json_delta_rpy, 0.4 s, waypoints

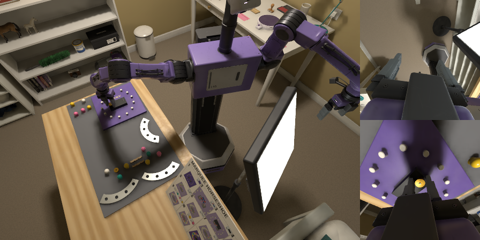R -56 -666 62, 0 0 -100, -30 -96 0, 32. L 439 390 306, 0 0 -100, 0 -100 0, 94. Base. Camera 834 -356 1060, -56 8 -83, 19 98 -3

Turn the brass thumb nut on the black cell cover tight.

{"right": {"position": {"x": 0.2, "y": 0.0, "z": -0.3}, "rotation": {"roll": 0.2, "pitch": 0.1, "yaw": 22.8}}, "left": {"position": {"x": -0.2, "y": 0.0, "z": 0.2}}}
